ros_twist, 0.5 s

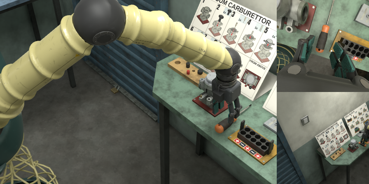R 829 -389 87, 13 5 -99, 29 -96 -1, 54. Camera 175 -1190 1051, 29 70 -65, 90 -42 -5

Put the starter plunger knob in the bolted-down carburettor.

twist: {linear: {x: 0.000, y: -0.002, z: -0.033}, angular: {x: 0.06, y: -0.16, z: 0.03}}
gripper: {position: 0.054}
